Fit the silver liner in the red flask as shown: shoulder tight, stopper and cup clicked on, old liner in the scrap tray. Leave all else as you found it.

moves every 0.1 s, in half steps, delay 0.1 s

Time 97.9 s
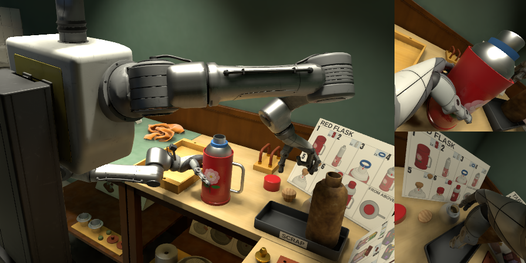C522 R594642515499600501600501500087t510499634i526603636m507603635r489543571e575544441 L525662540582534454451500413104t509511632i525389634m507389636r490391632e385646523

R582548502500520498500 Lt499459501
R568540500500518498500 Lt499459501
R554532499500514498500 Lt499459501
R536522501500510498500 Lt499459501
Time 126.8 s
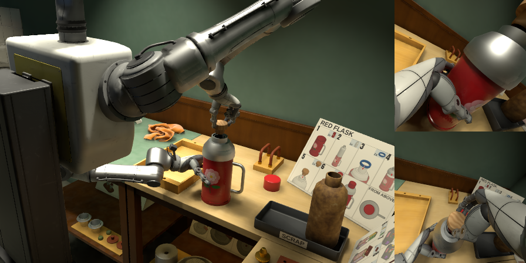C522 R527609539486597520583500556044t514520634i527581636m507581635r489546560e556503467 L525662540582534454451500413104t509511632i525389634m507389636r489391632e386646523

R498508496t504545483 Lt499459501
R496510498t504545483 Lt499459501
R496510500t504545483 Lt499459501
R498510500t504545483 Lt499459501
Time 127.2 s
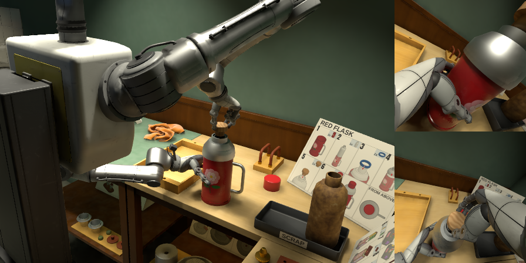C522 R527611538486597520583500556044t514520634i527581636m507581635r489546560e556504467 L525662540582534454451500413104t509511632i525389634m507389636r489391632e386646523

R498510498t504545483 Lt499459501
R498510498t504545483 Lt499459501
R498510498t504545483 Lt499459501
R498510500t504545483 Lt499459501
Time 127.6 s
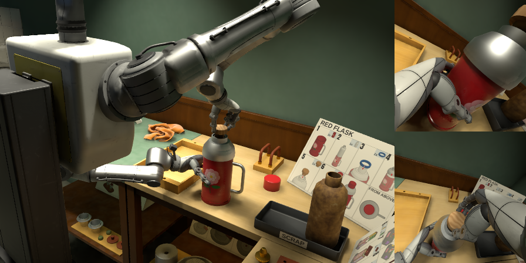C522 R527613538486597520583500556044t514520634i527581636m507581635r489546560e557506469 L525662540582534454451500413104t509511632i525389634m507389636r489391632e386646523

R498510500t504545483 Lt499459501
R496510500t504545483 Lt499459501
R496512498t504545483 Lt499459501
R498512498t504545483 Lt499459501
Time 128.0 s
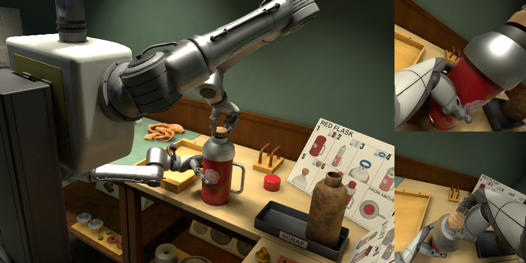C522 R527616538486597520583500556044t514520634i527581636m507581635r489546560e557508470 L525662540582534454451500413104t509511632i525389634m507389636r489391632e386646523

Rt504545483 Lt499459501
R498498498t503545483 Lt499459501
R498498500t503545483 Lt499459501
Rt503545483 Lt499459501
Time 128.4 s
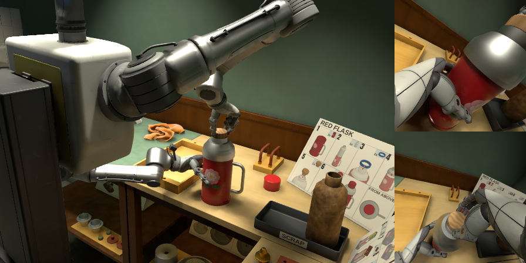C522 R526616538486597520583500556044t514520634i527581636m507581635r489546560e557509470 L525662540582534454451500413104t509511632i525389634m507389636r489391632e386646523

Rt504545483 Lt499459501
Rt504545483 Lt499459501
Rt504545483 Lt499459501
R498502498t504545483 Lt499459501
R498510498500500498500t504545483 Lt499459501
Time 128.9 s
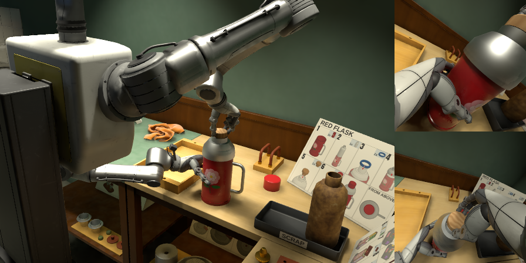C522 R526616538486597520583500556044t514520634i527581636m507581635r489546560e557509470 L525662540582534454451500413104t509511632i525389634m507389636r489391632e386646523

R498518498t503545483 Lt499459501
R498524498t503545483 Lt499459501
R500528498t505545483i496475493m499477492 Lt499459501
R498526498t505545483 Lt499459501
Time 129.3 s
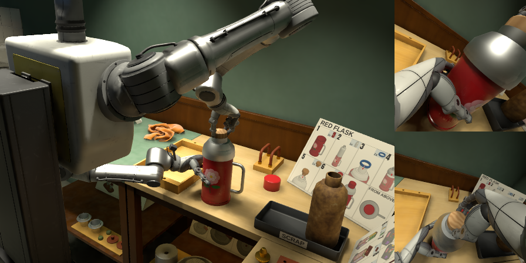C522 R527617538487597521583499556044t514520634i527581635m507580635r489546560e557510471 L525662540582534454451500413104t509511632i525389634m507389636r489390632e386646524

R498518500t505546483 Lt499459501
R496506500t505546483 Lt499459501
R496496498t505546483 Lt499459501
Rt505546483 Lt499459501
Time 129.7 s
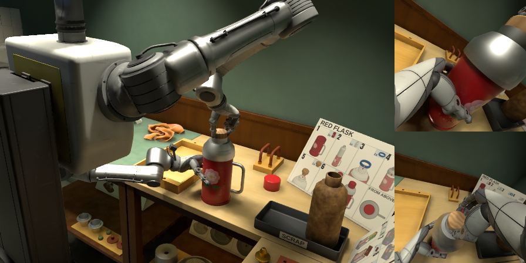C522 R527617538487597520583499556044t514520634i526581635m506579634r489546560e557510471 L525662540582534454451500413104t509511632i525389634m507389636r489391632e386646524

Rt505546483 Lt499459501
R496496498t505546483 Lt499459501
Rt505546483 Lt499459501
Rt502529493i498485497m500487496 Lt499459501
Rt500505500i500497500m500498500 Lt499459501
Rt500499500i500501500m500501500 Lt499459501
Lt499459501
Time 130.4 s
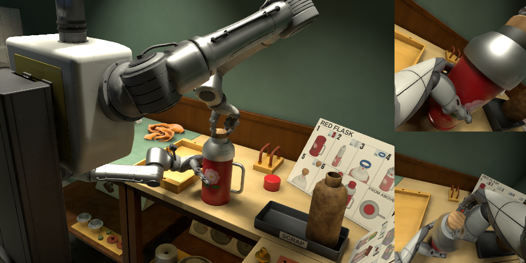C522 R527617538487597520583499556045t513519634i526581635m506579635r489546560e557510471 L525662540582534454451500413104t509511632i525389634m507389636r489391632e385646524

R498498498500502500500i500501500 Lt499459501
Rt500499500m500500499 Lt499459501
R498492498t499496500i500503500m500503500 Lt499459501
R500476496500498500500t499492499i499508499m500508500r500498504 Lt499459501
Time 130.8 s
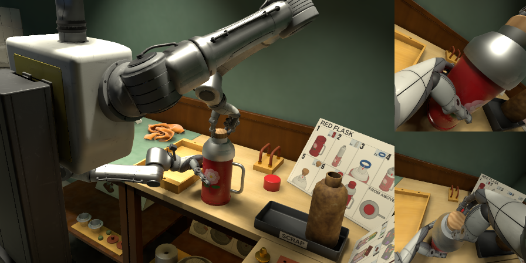C522 R527617538487597520584499555049t513517634i527584636m506582635r489546560e557510471 L525662540582534454451500413104t509511632i525389634m507389636r489391632e386646523

R508454497t499492500i499511500m501512501r500499506 Lt499459501
R526438500502500502500t499492500i499511500m501512501r500500507e503456450 Lt499459501
R550432507506502505500t499493500i500510500m501511500r500499506e508458434 Lt499459501
R573440515508504505500t499492500i500510500m500511500r500499505 Lt499459501
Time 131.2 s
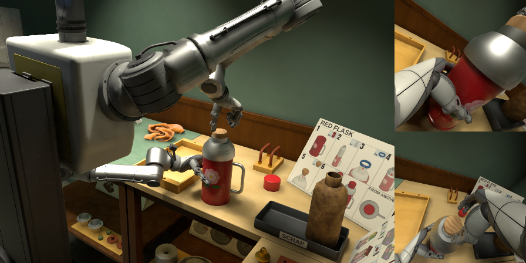C522 R529609538487597521583500555069t512509634i526595635m506593635r489545565e557504465 L525662540582534454451500413104t509511632i525389634m507389636r489391632e386646523

R589464520510506505500t498490500i500510500m500511500 Lt499459501
R594500525511506507500t498489500i500510500m500511500r500499502 Lt499459501
R588536522511506507500 Lt499459501
R575566519510506505500i500502500m500502500 Lt499459501
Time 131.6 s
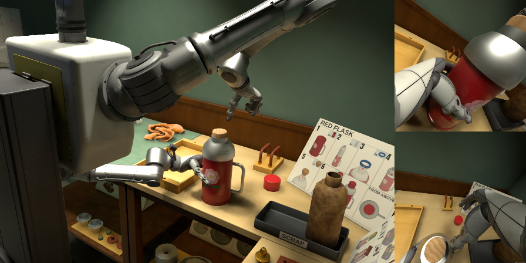C522 R546602542484595527585500553094t510497634i526608635m507607635r489544570e562502452 L525662540582534454451500413104t509511632i525389634m507389636r489391632e386646524

R563584516510506505500i500498500e527570513 Lt499459501
R555594513510506505500e524578518 Lt499459501
R551596513510506503500e522582518 Lt499459501
R549596513508506503500 Lt499459501
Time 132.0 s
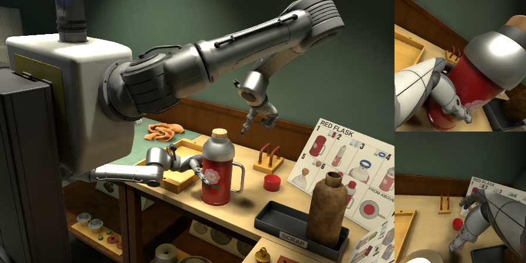C522 R560617546480592533587501549099t509493634i526609636m507609635r489543571e567515453 L525662540582534454451500413104t509511632i525389634m507389636r489391632e385646523

R549594513508506503500 Lt499459501
R549594513510506503500 Lt499459501
R549594513510506503500 Lt499459501
R549596513510506503500 Lt499459501
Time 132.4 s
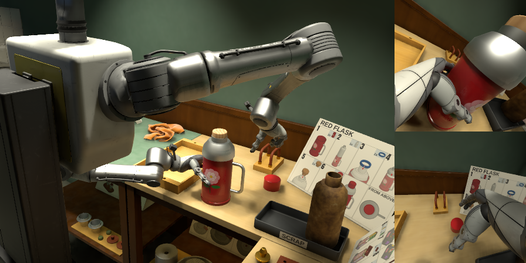C522 R571637549479590539589500546099t509493634i526609635m507609635r489543571e571533456 L525662540582534454451500413104t509511632i525389634m507389636r489391632e385646523

R547594512510504503500e501592516 Lt499459501
R543586510508504503500 Lt499459501
R537574509508504501500 Lt499459501
R529562509508504501500 Lt499459501
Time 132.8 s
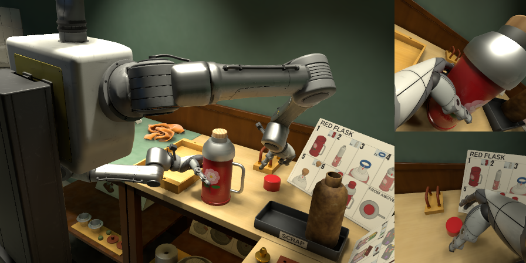C522 R582656552478587544590501544099t509493634i526609635m507609635r489543571e571550458 L525662540582534454451500413104t509511632i525389634m507389636r489391632e385646523

R522548506506504501500 Lt499459501
R512530505504504500500 Lt499459501
R504518502 Lt499459501
R500508502e496520502 Lt499459501
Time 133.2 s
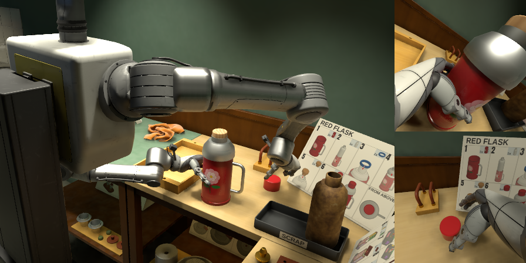C522 R588666554478585548591500542099t509493634i526609635m507609635r489543571e570561459 L525662540582534454451500413104t509511632i525389634m507389636r489391632e385646523

Re498518498 Lt499459501
Lt499459501
Lt499459501
Lt499459501
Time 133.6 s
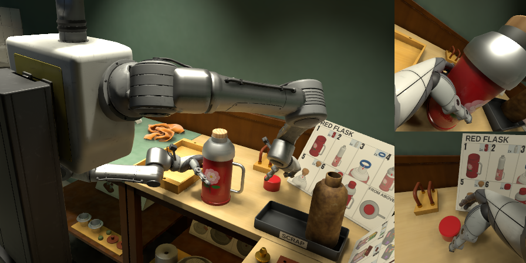C522 R588667554478585548591500542099t509493634i526609635m507609635r489543571e570564458 L525662540582534454451500413104t509511632i525389634m507389636r489391632e385646523

Lt499459501
Lt499459501
Lt499459501
R496508504t500502500i500497500m500497500 Lt499459501
R491528513t501506500i500493500m500494500 Lt499459501
R484546521t501509500i500491500m500491500 Lt499459501
R484550523t502510500i500490500m500490500 Lt499459501
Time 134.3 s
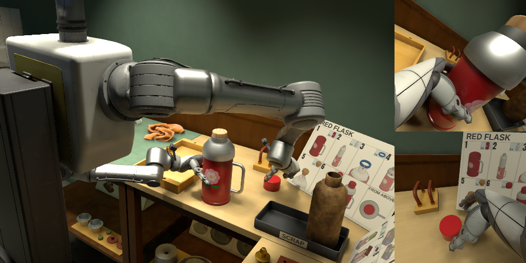C522 R588670555478585548591500542093t510496634i526605635m507606635r489543571e569566460 L525662540582534454451500413104t509511632i525389634m507389636r489391632e385646523

R486542519t502510500i500490500m500489500 Lt499459501
R491526511t502511500i500489500m500489500 Lt499459501
R493510505t502511500i500489500m500489500 Lt499459501
Rt502510500i500489500m500489500 Lt499459501
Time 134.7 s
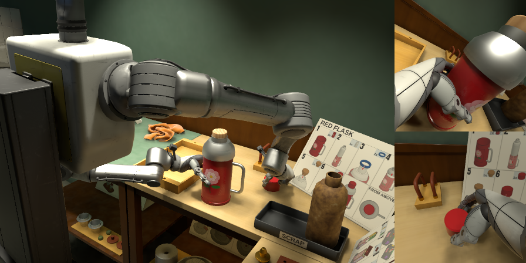C522 R586679559478585548591500542068t512508634i526592635m507593635r489543571e565574465 L525662540582534454451500413104t509511632i525389634m507389636r489391632e385646523

Rt500502500i500498500m500499500 Lt499459501
Rt501522498i499491499m500492498r500501498 Lt499459501
Rt503540491i498483497m500484495r500500497 Lt499459501
Rt505548487i498477496m499479494r500500497 Lt499459501
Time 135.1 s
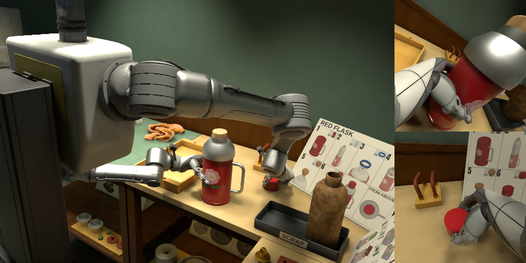C522 R585679560478585548591500542062t512510634i526588636m507588636r489543571e564575465 L525662540582534454451500413104t509511632i525389634m507389636r489391632e386646523

Rt504547487m499479494r500500497 Lt499459501
Rt505548486i497473495m499475493r500500497 Lt499459501
Rt505548486r500500497 Lt499459501
R498490498t505548485r500501497 Lt499459501
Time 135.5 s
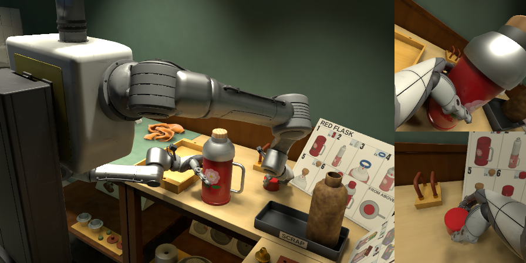C522 R585679560478585548591500542059t512513634i526588635m506588635r489544567e564575465 L525662540582534454451500413104t509511632i525389634m507389636r489391632e386646523

R496472498t505548485i498474495m500476493r500501497 Lt499459501
R494446497t505548485r500501497 Lt499459501
R486422495t505548485r500501497 Lt499459501
R475406490500498502500t505548485 Lt499459501
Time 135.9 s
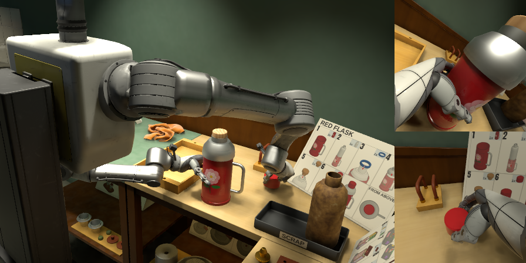C522 R585674560479585548591499541059t512513634i526588635m507588635r489544563e566571464 L525662540582534454451500413104t509511632i525389634m507389636r489391632e385646523

R461400484500496502500t505548485r500501499e522418476 Lt499459501
R453400482500494500500t505548485r500502499e518414476 Lt499459501
R448402481498494500500t505548485 Lt499459501
R446402481498494502500t505548485 Lt499459501
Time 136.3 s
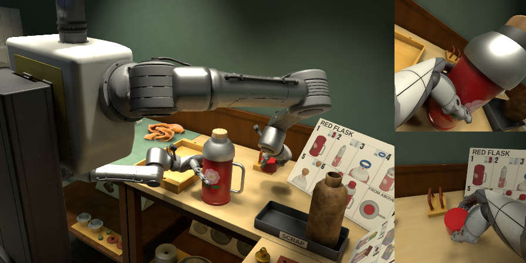C522 R579655557478585548590499543059t512513634i527588635m507588635r489546561e571555457 L525662540582534454451500413104t509511632i525389634m507389636r489391632e385646524

R446402481500494502500t505548485 Lt499459501
R446402479500494502500t505548485 Lt499459501
R446400479500494502500t505548485 Lt499459501
R446400481498494502500t505548485e493422483 Lt499459501
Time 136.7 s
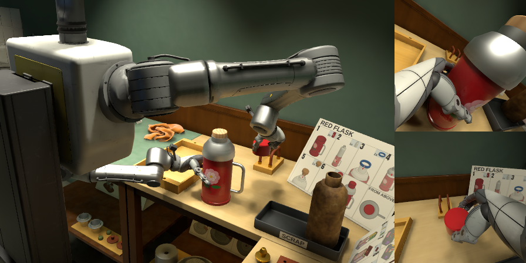C522 R568635553476585548589499546059t512513634i527588635m507588635r489547560e573540450 L525662540582534454451500413104t509511632i525389634m507389636r489391632e385646524

R446402481498494500500t505548485e492422481 Lt499459501
R444402481498494500500t505548485e490428479 Lt499459501
R440406478500494502500t505548485e488434477 Lt499459501
R432414476500494502500t505548485 Lt499459501
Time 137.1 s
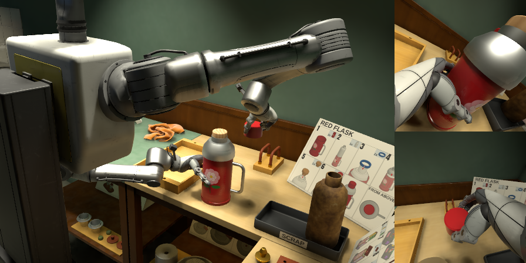C522 R558615549475585547587499549059t512513634i527588635m507588635r489547560e572525445 L525662540582534454451500413104t509511632i525389634m507389636r489391632e386646523

R420432473498492500500t505548485 Lt499459501
R412456470498492500500t505548485 Lt499459501
R410488470500492500500t505548485 Lt499459501
R420516471500494502500t505548485e498510524 Lt499459501
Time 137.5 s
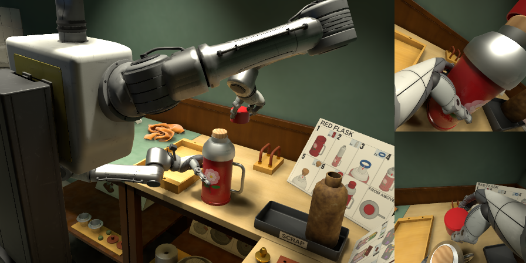C522 R542600544473585545585499553059t512513634i527588635m507588635r489547560e570515441 L525662540582534454451500413104t509511632i525389634m507389636r489391632e386646523

R436530478t505548485 Lt499459501
R453528484500496500500t505548485 Lt499459501
R469520489t505548485 Lt499459501
R483512492498498500500t505548485 Lt499459501
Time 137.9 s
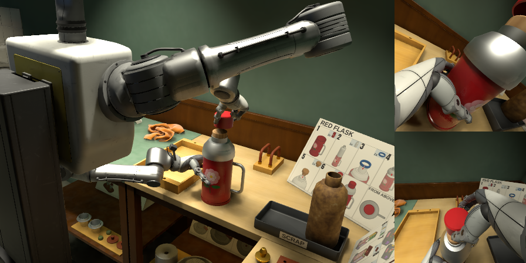C522 R529605539471585545583499555059t512513634i527588635m507588635r489547560e570518446 L525662540582534454451500413104t509511632i525389634m507389636r489391632e386646524

R488506495t505548485 Lt499459501
R494502497t505548485 Lt499459501
Rt505548485 Lt499459501
Rt505548485 Lt499459501
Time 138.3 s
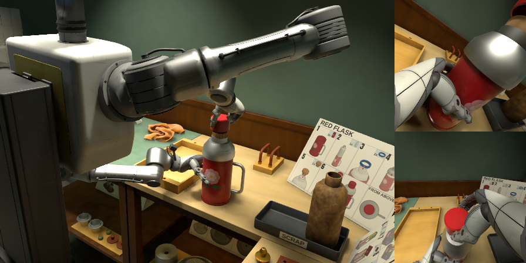C522 R527607538471585544583500556059t512513634i527588635m507588635r489547560e570520448 L525662540582534454451500413104t509511632i525389634m507389636r489391632e386646524

Rt505548485 Lt499459501
Rt505548485 Lt499459501
R496498500t505548485 Lt499459501
Rt505548485 Lt499459501
R496500498t505548485 Lt499459501
R498502496t505548485 Lt499459501
R500506496502500500500t505548485 Lt499459501
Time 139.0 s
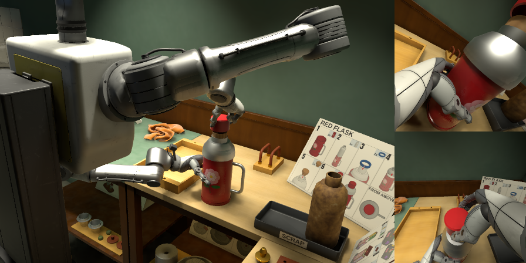C522 R527607538471585544583500556059t512513634i527588635m507588635r489547560e570520448 L525662540582534454451500413104t509511632i525389634m507389636r489391632e386646524

R498508498t505548485 Lt499459501
R498510500t505548486 Lt499459501
R496510500t505548486 Lt499459501
R496510500t505548485i496474495 Lt499459501
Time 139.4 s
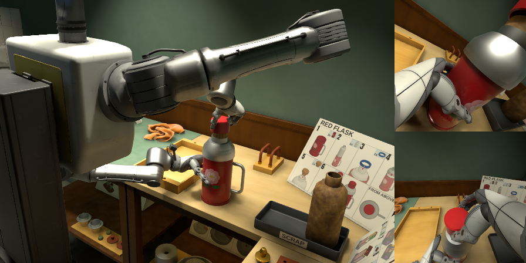C522 R527609538470585544583500556059t512513634i527588635m507588635r489547560e570522448 L525662540582534454451500413104t509511632i525389634m507389636r489391632e386646524

R498510498t505548485 Lt499459501
R498510498t505548485 Lt499459501
R498510498t505548485 Lt499459501
R496510500t505548485 Lt499459501
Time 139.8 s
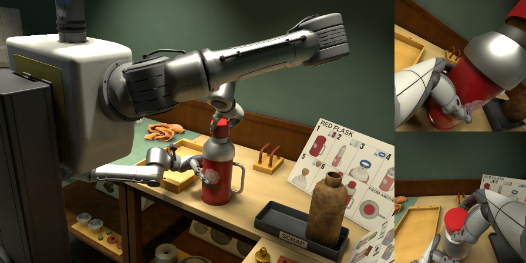C522 R527612538470585544583500556059t512513634i525588635m507587635r489547560e571524448 L525662540582534454451500413104t509511632i525389634m507389636r489391632e386646524

R496510500t505548485 Lt499459501
R498510500t505548485 Lt499459501
R498510500t505548485 Lt499459501
R498510498t505548485 Lt499459501
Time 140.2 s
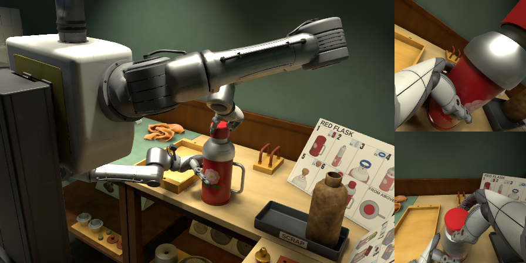C522 R527614538470585544583500556059t512513634i525588635m507587635r489547560e571526449 L525662540582534454451500413104t509511632i525389634m507389636r489391632e386646524

R496510498t505548485 Lt499459501
R496510500t505548485 Lt499459501
R498510500t505548485 Lt499459501
R498510500t505548485 Lt499459501
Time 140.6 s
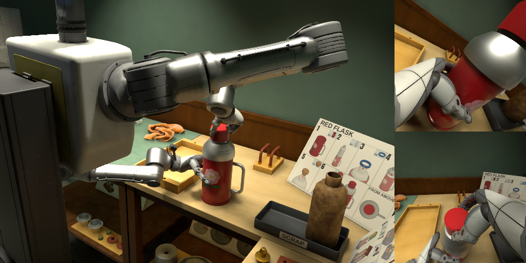C522 R527617538470585544583500556059t512513634i525588635m507587635r489547560e571528450 L525662540582534454451500413104t509511632i525389634m507389636r489391632e386646524

R498510498t505548485i498474495 Lt499459501
R498510498t504548485e497504510 Lt499459501
R498498500t504548486e500500502 Lt499459501
Rt504548486 Lt499459501
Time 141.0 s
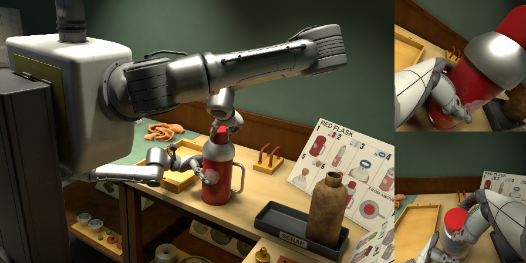C522 R527618538470584545583500556059t512513634i526588635m507587635r489547560e572529450 L525662540582534454451500413104t509511632i525389634m507389636r489391632e386646523

Rt504548486 Lt499459501
Rt504548486 Lt499459501
Rt504548486 Lt499459501
Rt504548486 Lt499459501
Rt504548486 Lt499459501
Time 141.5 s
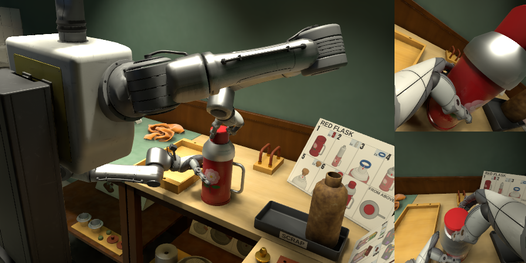C522 R527618538470585544583500556059t512513634i526588635m507587635r489547560e572529450 L525662540582534454451500413104t509511632i525389634m507389636r489391632e386646523

R498506498t504548486 Lt499459501
R498514498t504548486 Lt499459501
R498520498498500500500t504548486 Lt499459501
R498524498t504548486 Lt499459501
R498524500t505548485 Lt499459501
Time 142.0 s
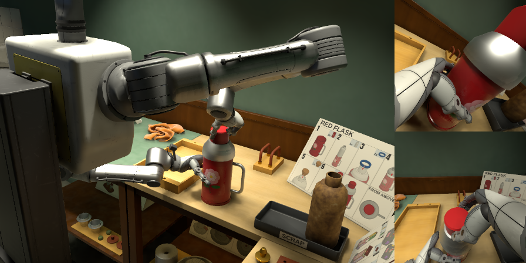C522 R527619538470585544583500556059t512513634i526588635m507587635r489547560e572530450 L525662540582534454451500413104t509511632i525389634m507389636r489390632e386646523

Rt505548485 Lt499459501
R498512500t505548486 Lt499459501
R496500500t505548486 Lt499459501
R496498500t505548486 Lt499459501
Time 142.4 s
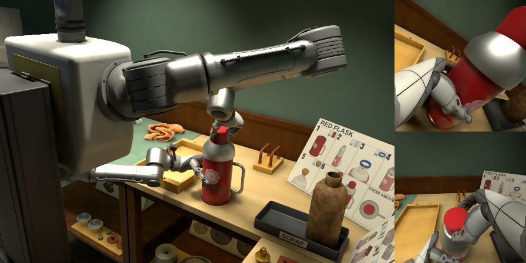C522 R527619538470585544583500556058t512512634i527587635m507587635r489547560e572530450 L525662540582534454451500413104t509511632i525389634m507389636r489391632e386646523

Rt505548486 Lt499459501
Rt505549486 Lt499459501
Rt505549486 Lt499459501
Rt503540491i498480497m499481495 Lt499467502i498530503m499517500r500507501
Rt501516499i499492500m500493499 Lt499488503i499511503m500506501r500502501
R496500498500502500500t500499500i500501500m500500501 Lt500501500i500500501m500499500r500499500
Rm500501500 L498498500500502500500i500500501
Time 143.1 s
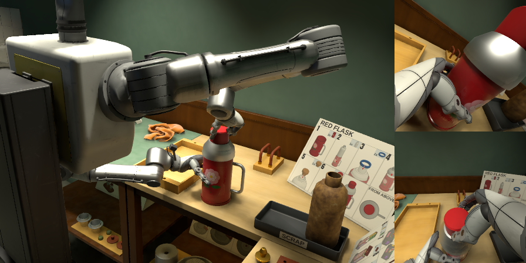C522 R527619538470585544583500556059t512512634i527588635m507587635r489547560e572530450 L525662540582534454451500413104t509512632i525389634m507389636r489390632e386646523

R496500500500502500500i500501500 Li500501500r500499500
R496500500t500500499m500500499 L498498498500502500500t500498500i500502500m500499499r500499500
R498498498500502500500t500498500i500502500m500502500 L498498498t500500501i500500501m500497498r500497499
R501486494500500500500t499495500i499506500m500506500r500499503 L488492505t500504498i500495498m500493496r500493497
